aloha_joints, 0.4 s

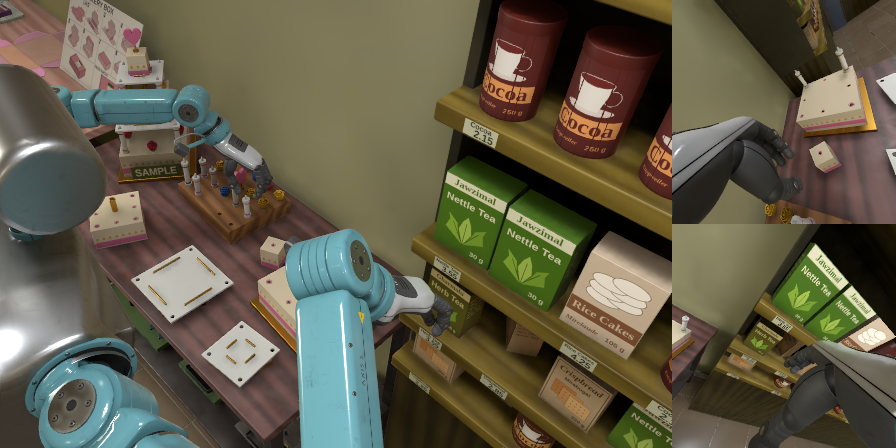R joints 126 76 -75 128 84 -97 59, 449 -330 397, 0 0 -100, 98 -18 0, 96, tips 15 -12 123, 21 106 124, 4 106 125. L joints 78 63 -66 103 85 -57 -9, 557 266 181, 0 -1 -100, -71 71 -1, 27, tips 15 -26 124, 24 -68 125, 6 -68 125. Torso joints 187. Base. Camera 112 -629 1007, 45 58 -68, 81 -59 3
[1.364, 1.101, -1.144, 1.802, 1.481, -0.989, -0.157, 0.28, 0.015, -0.026, 0.124, 0.024, -0.068, 0.125, 0.006, -0.068, 0.125, 2.206, 1.335, -1.314, 2.242, 1.470, -1.700, 1.036, 1.00, 0.015, -0.012, 0.123, 0.021, 0.106, 0.124, 0.004, 0.106, 0.125, 0.187, 0.000, 0.000, 0.000]

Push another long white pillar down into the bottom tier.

[1.339, 1.174, -1.125, 1.539, 1.707, -0.992, -0.539, 0.29, 0.015, -0.026, 0.124, 0.024, -0.068, 0.125, 0.006, -0.068, 0.125, 2.206, 1.334, -1.314, 2.242, 1.470, -1.701, 1.036, 1.00, 0.015, -0.012, 0.123, 0.021, 0.106, 0.124, 0.004, 0.106, 0.125, 0.187, 0.000, 0.000, 0.000]
